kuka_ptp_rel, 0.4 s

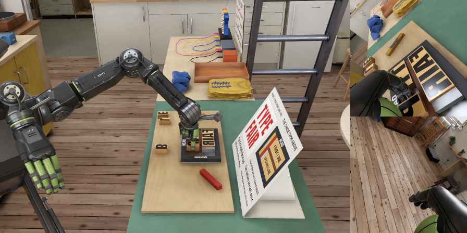R joints 119 14 -83 103 83 -97 88, 424 29 265, 0 0 -100, 100 0 0, 96, tips 15 -12 123, 21 106 124, 4 106 125, -13 107 122, -28 104 102. L joints -31 116 -1 84 93 -88 137, 318 633 44, -1 -2 -100, 73 -68 1, 31, tips 15 -23 124, 23 -69 125, 6 -69 125, -10 -43 56, -22 -42 51. Torso joints 286. Base. Camera 1216 -202 828, -68 56 -47, 65 76 -3

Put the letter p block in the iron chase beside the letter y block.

L: PTP_REL {A1 0.14, A2 -0.03, A3 -0.39, A4 1.29, A5 -0.86, A6 0.54, A7 1.82}
L: GRIP(16.2)
